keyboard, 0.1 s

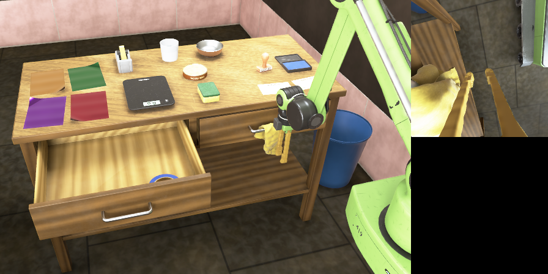R 297 1016 1221, 0 100 0, 27 0 -96, 30. Camera 999, 1 61 80, 100 -1 0

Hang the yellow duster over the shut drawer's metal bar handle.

> d1 r3 s1 z20
